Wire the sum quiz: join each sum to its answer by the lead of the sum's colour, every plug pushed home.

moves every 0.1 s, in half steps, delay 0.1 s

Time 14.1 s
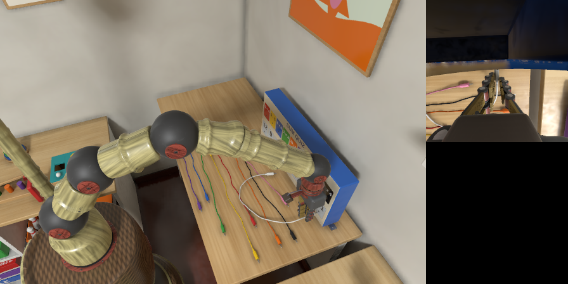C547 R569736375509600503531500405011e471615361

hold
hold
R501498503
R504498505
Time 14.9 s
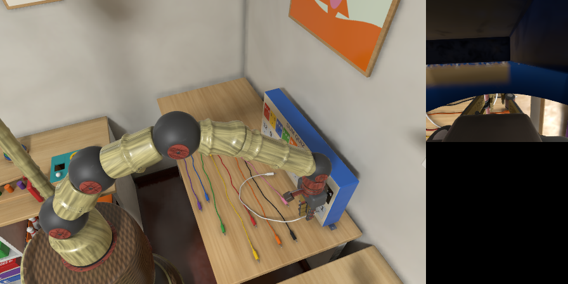C547 R570736376509600503531500405011e472616362

R508494503
R508496505
R504496505
R502496504
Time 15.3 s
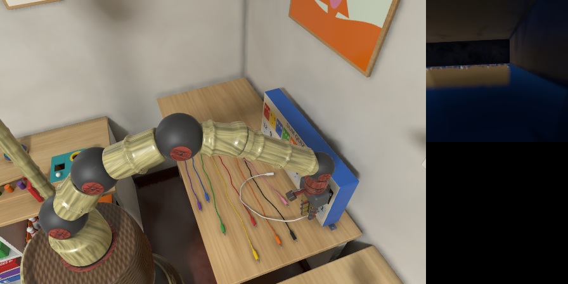C547 R572736376508600502531500405011e473618362

hold
hold
R503490502503498492500
R506486502505498489500
R506484502504500490500
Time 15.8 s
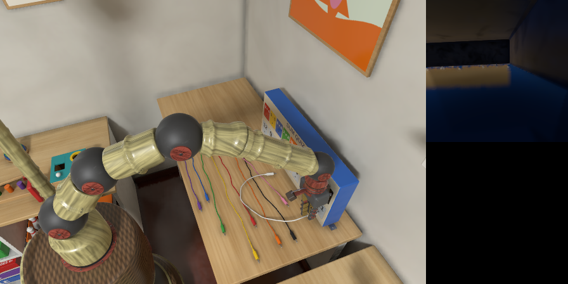C547 R572736376509600503531500405011e473618362

R506486502
R510488504500500496500
R511490505
R513488506502500494500
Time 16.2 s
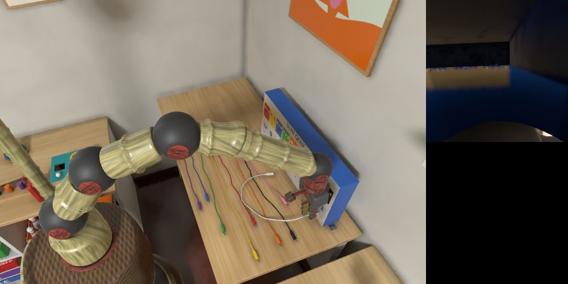C547 R573736377512599504532500405011e472617362

R516488505
R517488506
R517488506
hold
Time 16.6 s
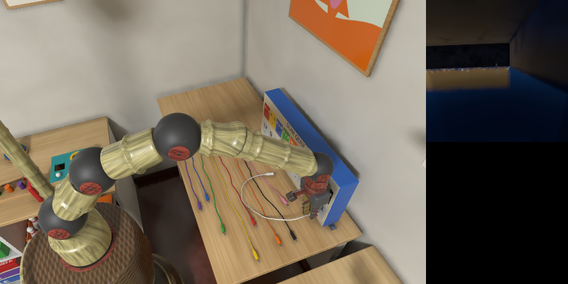C547 R574735377512599504532500405011e473618362

hold
R503492499500500496500
R498496496499500497513
R495496497
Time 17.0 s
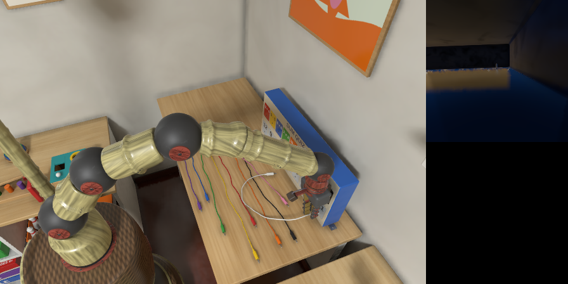C547 R574735377512599504532500405011e473618362

R495496497500502500500
hold
hold
hold
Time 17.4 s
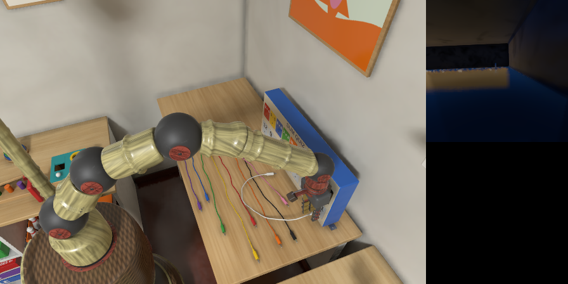C547 R574736376512599504531500405024e472617362

R494492501
R479472499
R463452502500502500500
R446444537499508502500
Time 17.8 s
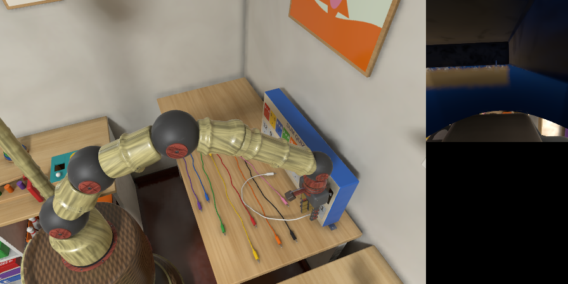C547 R572732376512599504531500405024e471615361

R435456580498512506500
R439476610497516508500
R447494620497518508500
R454506625499518509500
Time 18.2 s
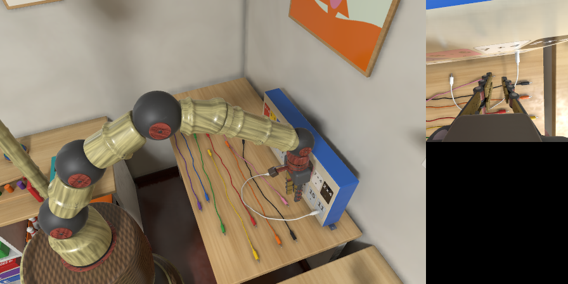C547 R559725393509600502522500402024e462607368

R458510625499518509500
R462514618500516507500
R467520607501512506500
R475520584502508504500
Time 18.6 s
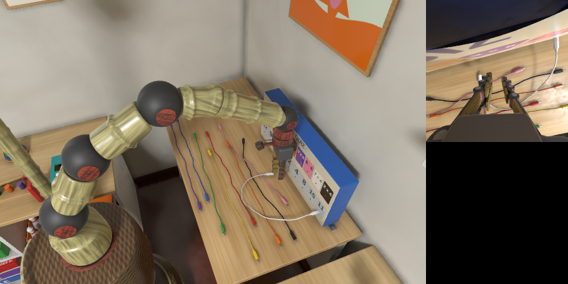C547 R551728419504600499509499400024e461609381

R481520559
R490516534
R494514517
R497508505
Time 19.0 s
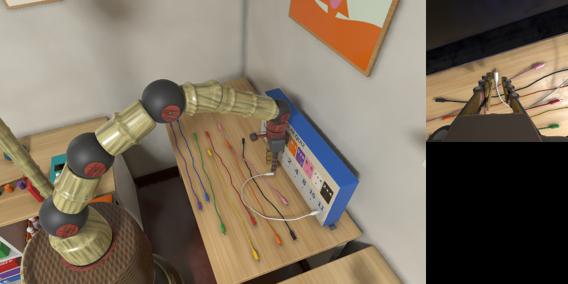C547 R548733431503600499507499400024e462614389

hold
R499498497
hold
hold
hold
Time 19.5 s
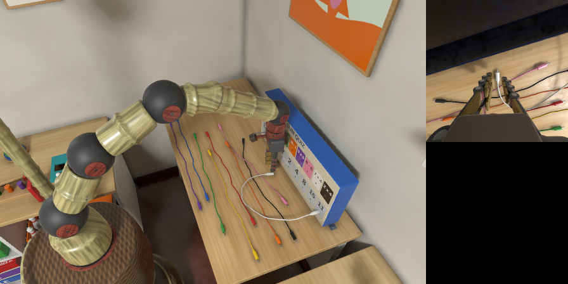C547 R547734432503600500507500400024e462614389

hold
R500496496
hold
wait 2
R484518495
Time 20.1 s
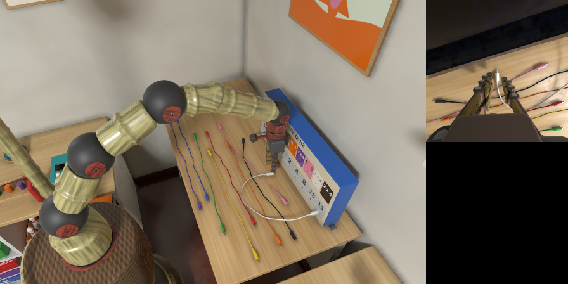C547 R548734431503600500507500400024e462614389

R471540493500502500500
R473552494
R488546497
R495532497
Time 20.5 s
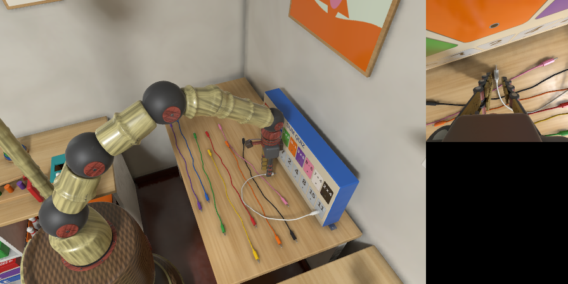C547 R543743431503600500506500400024e462615390

R499516497502500501476
R499502497
R499502497
hold
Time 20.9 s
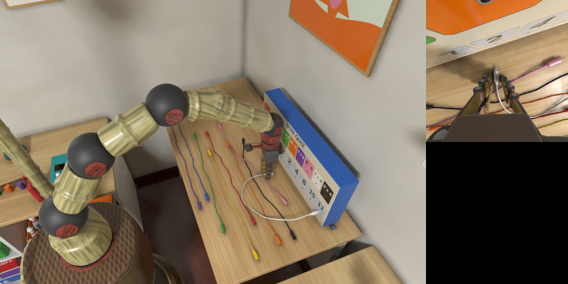C547 R543746430502600501506500400024e463618390

hold
R499502497
hold
hold
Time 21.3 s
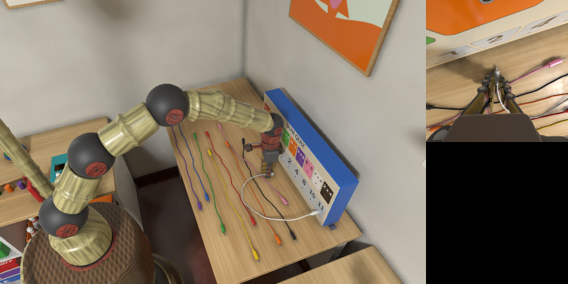C547 R543746431502600501506501400011e463618390

hold
hold
R502476482
R507448464498496499500
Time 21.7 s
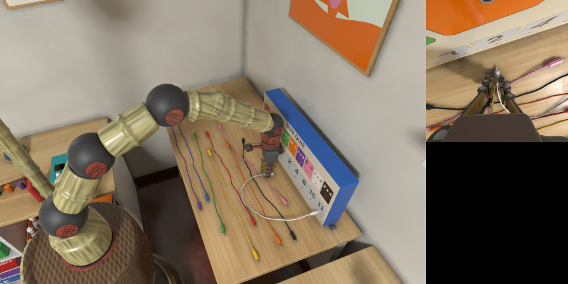C547 R543746430502600500506500400011e463618390

R512420441500490500500
R509408418500486500500
R512408403500484500500
R512414399499482502500
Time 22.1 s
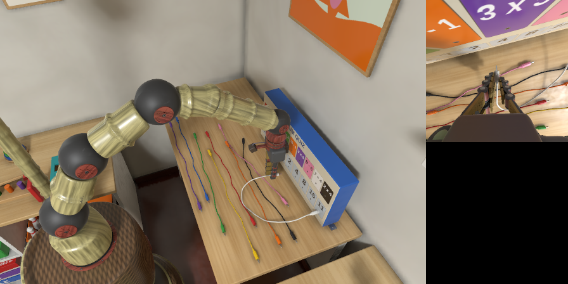C547 R546730417503600501514500401011e460609383

R518420398498480503500
R527426398497480501500
R542436408497484501500
R554450423499488502500
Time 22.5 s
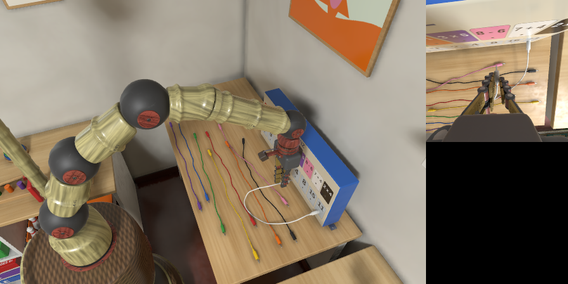C547 R551714395502600501528500404011e456601371

R560474455
R555494485
R538502503
R522502507
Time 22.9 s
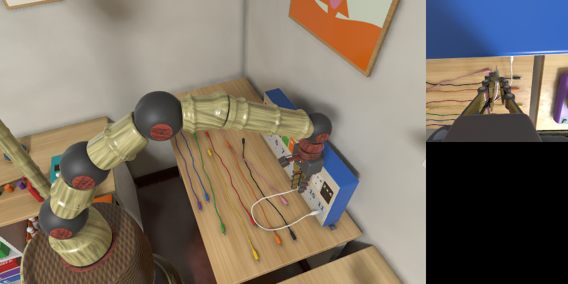C547 R563710387500600501531501405011e463606367

R510498504499500497500
R503496502
R499498502
hold
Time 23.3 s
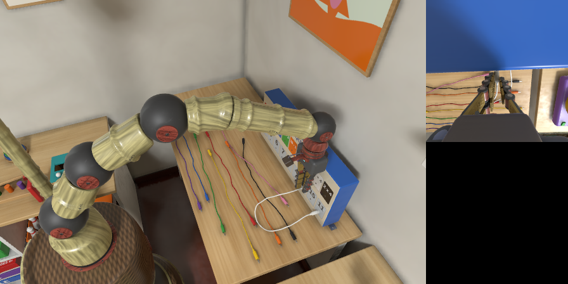C547 R566710388501600501531500405011e466608367

hold
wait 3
R496496502
hold
hold
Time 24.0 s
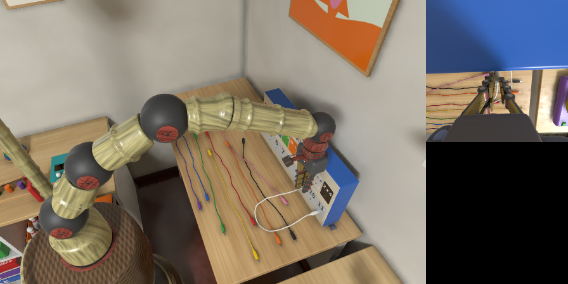C547 R566711388501600501531500405011e466608367

hold
R501496503500498500500
R503494502
R505494503
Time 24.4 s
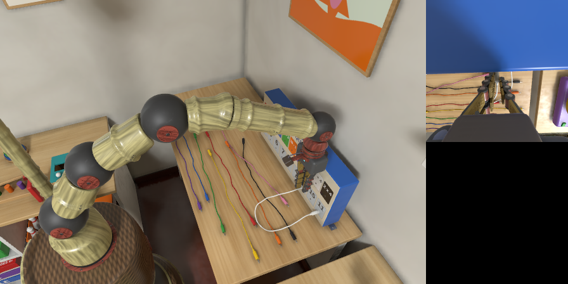C547 R566711389501600501532500405011e466608367

R507494504
R507496504
R508496503
R508496503
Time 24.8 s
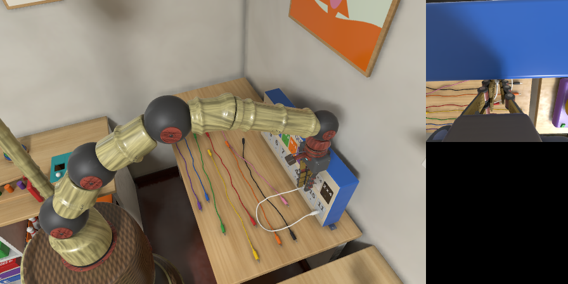C547 R568710389501600500532500405011e467610368

R510494504501498498500
hold
hold
hold
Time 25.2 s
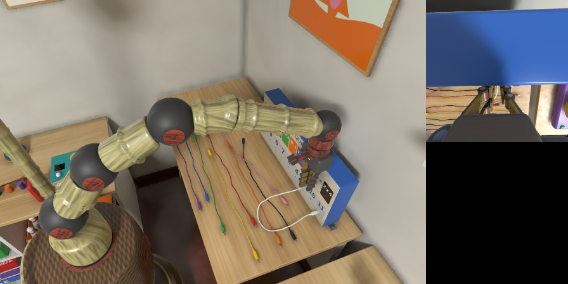C547 R569710390501600501533500406011e469612368

hold
R502494504499500497500
R505494503
R507494504500500496500
R510492504
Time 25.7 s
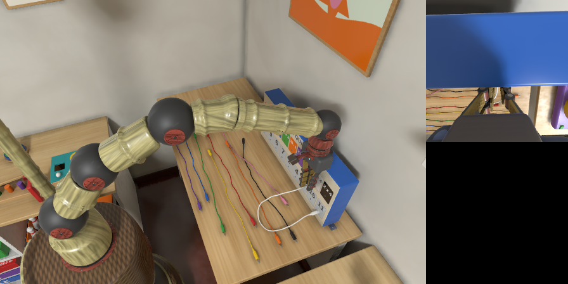C547 R570710390502600500533500405011e469612368

R511492505
R515492507
R513492506
R508492505
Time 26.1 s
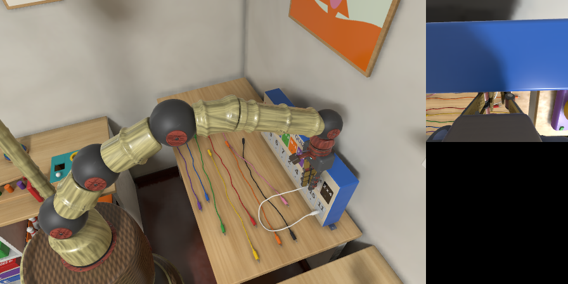C547 R571710390501600500533500405011e470613369

R508492505503500495500
hold
hold
R501494503499500497500
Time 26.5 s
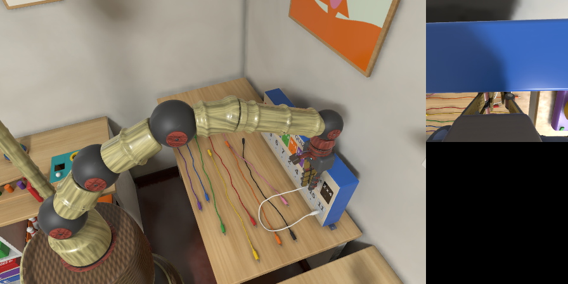C547 R571711390502600501533500406011e471614369

R496496500500500500513
R493498500
hold
hold
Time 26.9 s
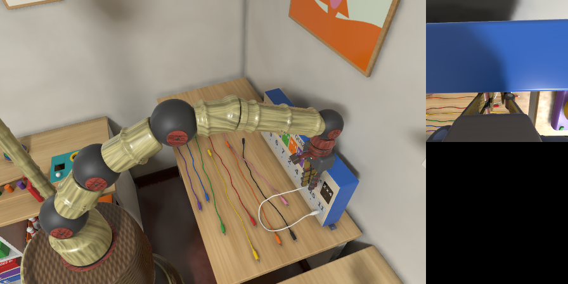C547 R571711390501600501533500406011e470613369

hold
hold
hold
hold
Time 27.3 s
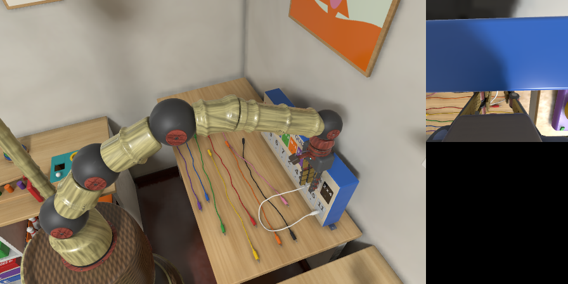C547 R571711390501600501533500406024e470613368

R494492498500502500500
R482478495500506500500
R468464491501514498500
R457472496501532498500
R455492504501550498500
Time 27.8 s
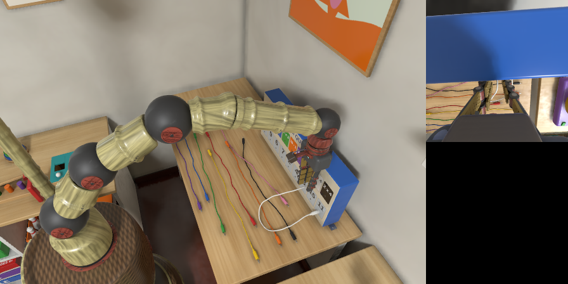C547 R568707389502600501528500404024e466608368

R462518511501560498500
R474530514502560497500
R481534514502560497500
R482532513502562497500
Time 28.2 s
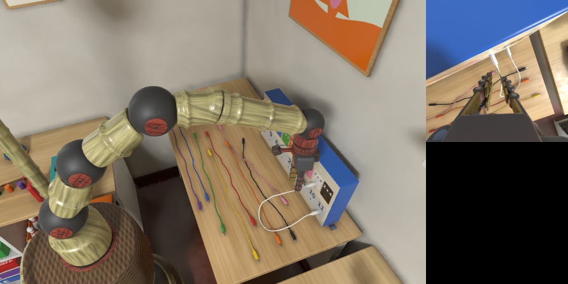C547 R560710391504600501488501401024e460603368

R484532511502562497500
R487532513502560497500
R489534514500560496500
R489538514500560496500
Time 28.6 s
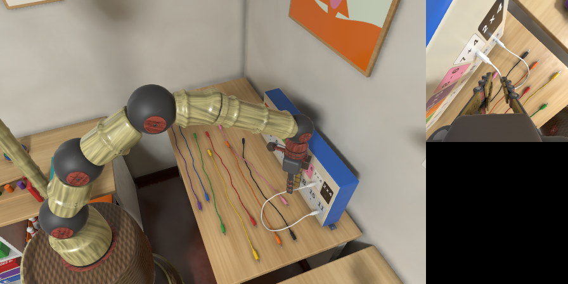C547 R557718394507600499445503416024e459604370

R490540512499556497500
R490538512499552497500
R491536511499540497500
R491532506501528498500
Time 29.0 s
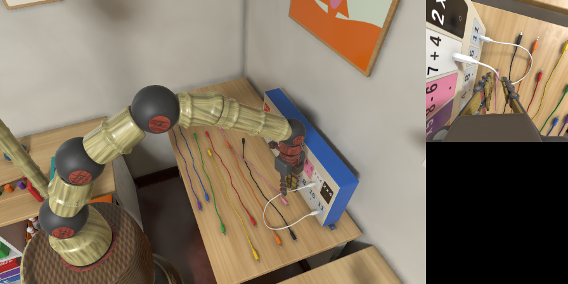C547 R555727397508600495416504446024e461607373

R495526504501514498500
R498518503
R496510502500500500500
R497502501
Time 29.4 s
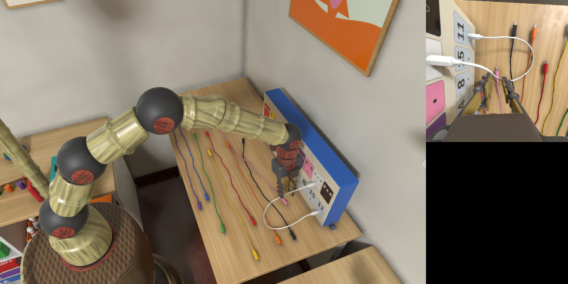C547 R555733398508599494410505457024e462609375

hold
hold
hold
R495520511501498498500
R492542521
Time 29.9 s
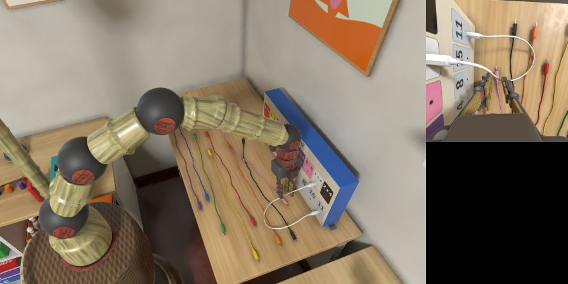C547 R554734398508600494410505457024e462610375

R492554516500498500500
R498546506
R500530500
R498514499501500498476
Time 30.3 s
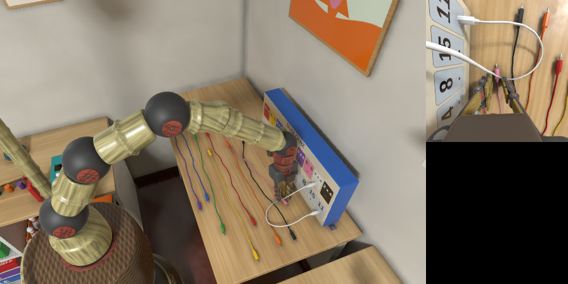C547 R554745401508599494410505456023e465614377

R498506499
R497506498
hold
hold
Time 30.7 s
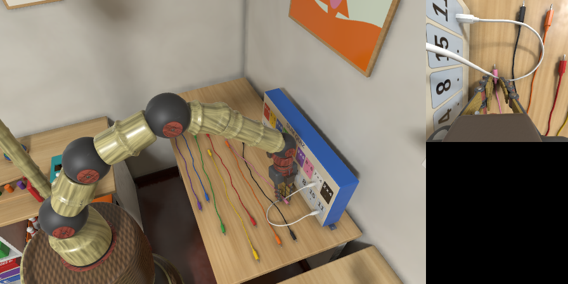C547 R554746401510599495410506456019e466615377

hold
Re515508507
hold
hold
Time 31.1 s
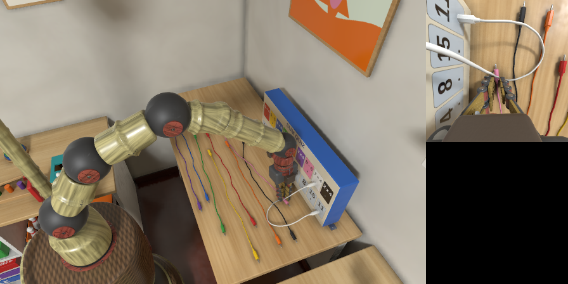C547 R555745402510599495411507456011e466615378

hold
hold
hold
hold
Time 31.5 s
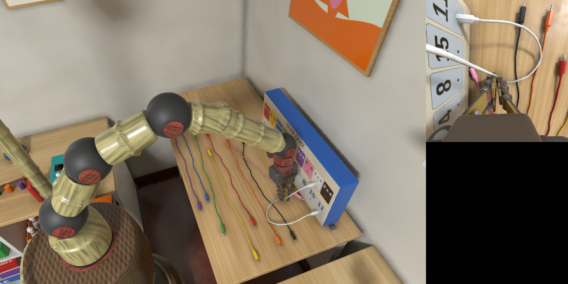C547 R554746401509599494410506456002e466615378

hold
R498496499500500500500
hold
hold
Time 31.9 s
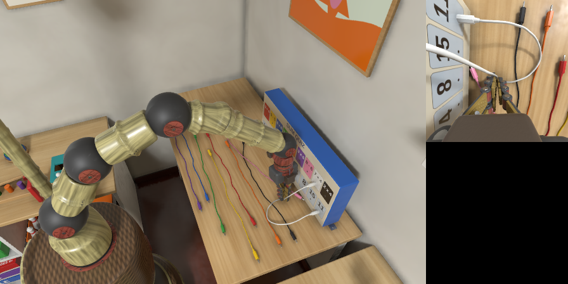C547 R554745401509599494411506456002e466615378

hold
R498496499
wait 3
R497498498500500500522
hold
R497496501
hold
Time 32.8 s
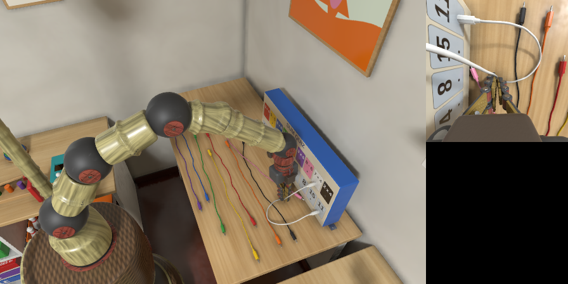C547 R554745401509599494411506456002e466615378

hold
hold
hold
hold
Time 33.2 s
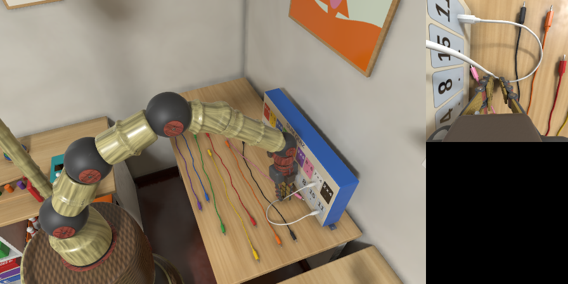C547 R554745401509599494411506456023e466615378

hold
R496482495
R495462490502500501500
R497446486
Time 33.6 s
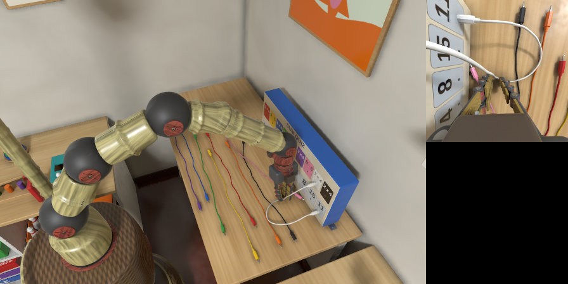C547 R554745401509599494411505456024e465614377

R500444486499500502500
R500458488
R500478493
R497494493
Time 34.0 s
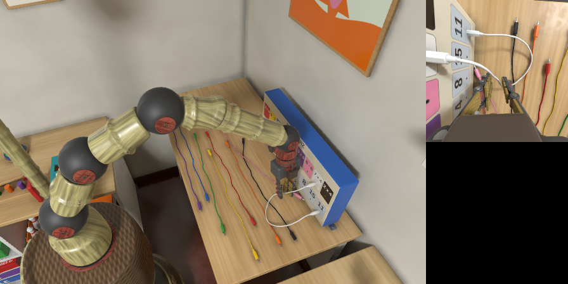C547 R554734398508599494411505456024e462609375

hold
hold
hold
R483474496
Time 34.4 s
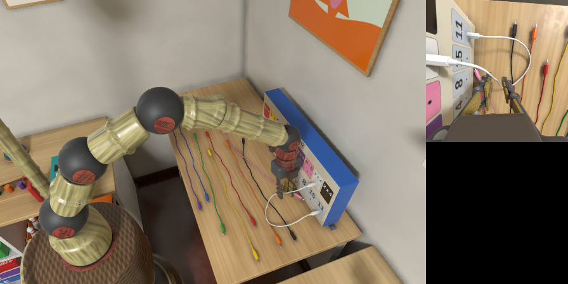C547 R554734398508600494410505456024e462609375

R466448490500502500500
R451418480501506498500
R441404467500506500500
R443402447500508500500
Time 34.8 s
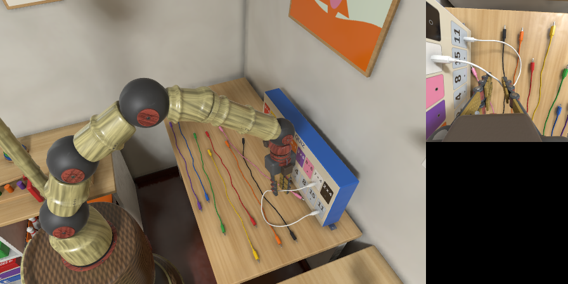C547 R547722395509599494409506458024e455601372

R452416427499510502500
R480450404501510503500
R511486393501510503500
R537530401499512502497
